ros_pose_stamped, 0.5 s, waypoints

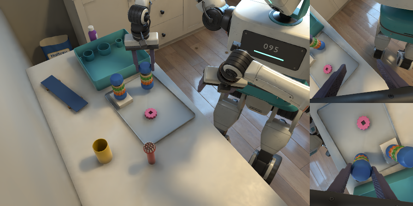R 274 -446 145, 0 -1 -100, 58 -81 1, 55. L 288 -122 204, -30 -34 -89, -49 86 -16, 87. Base. Camera 915 126 946, -49 -41 -77, -57 82 -7
right_pose: {position: {x: 0.2744, y: -0.4457, z: 0.1454}, orientation: {x: 0.952, y: 0.305, z: -0.002, w: 0.004}}
right_gripper: {position: 0.0546}
left_pose: {position: {x: 0.2883, y: -0.1217, z: 0.2037}, orientation: {x: 0.233, y: -0.944, z: 0.134, w: 0.192}}
left_gripper: {position: 0.0867}
base: {forward: 0.0000, left: 0.0000, turn_left: 0.000}

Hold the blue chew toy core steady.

right_pose: {position: {x: 0.2674, y: -0.4033, z: 0.1508}, orientation: {x: 0.952, y: 0.305, z: 0.000, w: 0.000}}
right_gripper: {position: 0.0444}
left_pose: {position: {x: 0.2821, y: -0.1980, z: 0.1549}, orientation: {x: 0.350, y: -0.866, z: 0.211, w: 0.289}}
base: {forward: -0.0001, left: 0.0000, turn_left: 0.000}
